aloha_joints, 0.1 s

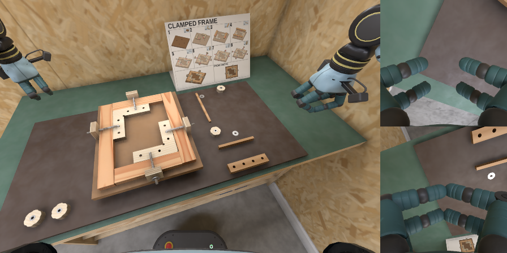R joints 74 67 -54 103 88 -112 -56, 451 -343 198, 0 0 -100, 0 100 0, 0, tips 19 -4 107, 19 9 110, -19 7 109, -19 -7 109. L joints 78 49 -47 47 60 -108 35, 551 506 161, 0 0 -100, -70 -71 0, 34, tips 19 25 110, 19 -25 110, -19 -25 110, -19 24 109. Torso joints 685. Base. Head 0 52. Camera 129 1 528, 61 0 -79, 0 -100 0
[1.364, 0.859, -0.821, 0.823, 1.046, -1.889, 0.615, 0.30, 0.019, 0.025, 0.110, 0.019, -0.025, 0.110, -0.019, -0.025, 0.110, -0.019, 0.024, 0.109, 1.291, 1.164, -0.934, 1.801, 1.544, -1.961, -0.979, 0.00, 0.019, -0.004, 0.107, 0.019, 0.009, 0.110, -0.019, 0.007, 0.109, -0.019, -0.007, 0.109, 0.685, 0.000, 0.000, 0.000, -0.001, 0.907]

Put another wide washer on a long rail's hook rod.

[1.361, 0.863, -0.820, 0.832, 1.048, -1.891, 0.619, 0.30, 0.019, 0.025, 0.110, 0.019, -0.025, 0.110, -0.019, -0.025, 0.110, -0.019, 0.024, 0.109, 1.290, 1.166, -0.933, 1.804, 1.546, -1.961, -0.979, 0.00, 0.019, -0.004, 0.108, 0.019, 0.006, 0.107, -0.019, 0.005, 0.107, -0.019, -0.005, 0.107, 0.685, -0.003, -0.011, -0.116, 0.001, 0.908]
